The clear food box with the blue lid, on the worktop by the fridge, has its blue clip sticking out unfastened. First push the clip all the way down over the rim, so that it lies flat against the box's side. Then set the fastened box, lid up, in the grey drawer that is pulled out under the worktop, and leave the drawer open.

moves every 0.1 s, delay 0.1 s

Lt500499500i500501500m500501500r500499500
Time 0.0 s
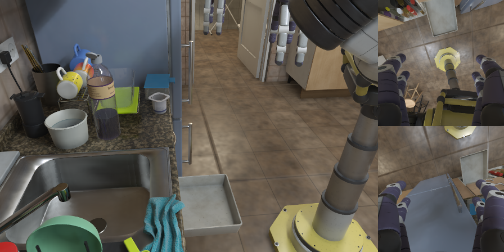C532 R534582617500600500485500401202t529383735i529616735m471616735r471384735e634517676 L584572490500600500515500599202t529617735i529383734m471383734r471617734e564519377

L496501503500497500500t500488500i500512500m500512500r500488500
L491503507500494500500t500488500i500512500m500512500r500488500
L484505512500489499500t500490500i500511500m500511500r500489500
L477507517501486499500t500494500i500511500m500511500r500489500
L470509522501484500500t500495500i500511500m500511500r500489500
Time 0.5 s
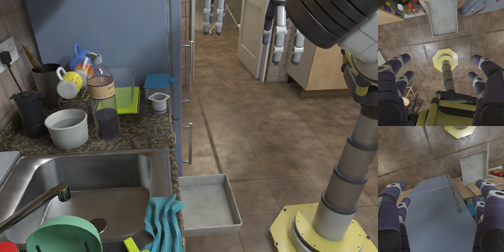C532 R535582617500600500485500401202t529383735i529616735m471616735r471384735e634517676 L578573494501600500501500600176t529602735i529400735m471400735r471600735e563519381

L463511527501483500500t500495500i500511500m500511500r500489500e492499519
L459512531501483501500t500493500i500511500m500511500r500489500e491499523
L457513533501483501500t500492500i500511500m500511500r500489500e491500524
L457513533502484501500t500492500i500511500m500511500r500489500e491501525
L456513533502484502500t500491500i500504500m500504500r500496500
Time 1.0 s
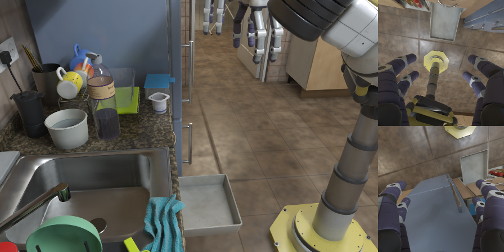C532 R535582617500600500485500401202t529383735i529616735m471616735r471384735e634517676 L558580510504600500471501596147t529590735i529418735m471418735r471582735e558519394

L457513532502483502500t500491500i500504500m500504500r500496500
L457513532502483503500t500491500i500503500m500503500
L456513533502483503500t500501500i500506500m500506500r500494500
L456513533502483503500t500493500i500518500m500518500r500482500
L457513532502483502500t500498500i500504500m500504500r500496500e494502529
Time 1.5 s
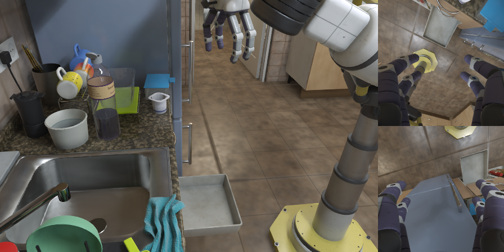C532 R534582617500600500485500401202t529383735i529616735m471616735r471384735e634517676 L536587527504600501443501582127t529581735i529428735m471428735r471572735e553522411

L456514531502483502500t500497500i500494500m500494500r500506500e495503530
L455515529502484503500r500510500e495505529
L455517528502483503500e495508529
L454518526502483503500e496508528
L453520524502483503500
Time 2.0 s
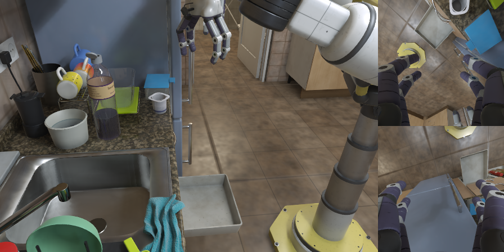C532 R535582617500600500485500401202t529383735i529616735m471616735r471384735e634517676 L513595542504600503421502561130t529578735i529422735m471422735r471577735e550525430

L452520522502483503500
L452522521502483503500
L453523519502483503500
L453524516501483503500
L452524514501483503500
